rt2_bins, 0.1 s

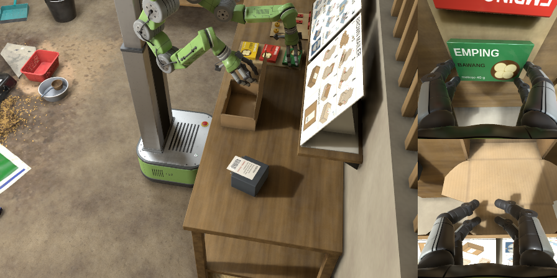R 470 -301 1057, 71 0 -71, 0 100 0, 26, tips 18 -21 147, 18 21 147, -18 21 147, -18 -21 147. L 638 156 834, 25 -2 -97, 7 100 0, 121, tips 18 72 146, 18 -65 148, -18 -63 149, -18 63 148. Base. Camera 625 -1677 2286, -16 63 -76, 98 21 -4

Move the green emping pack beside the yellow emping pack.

0 128 128 128 128 128 128 201 128 128 128 128 128 128 128 128 128 128 128 128 128 128 128 128 128 128 39 128 126 128 128 129 128 128 129 128 128 128 128 128 128 128
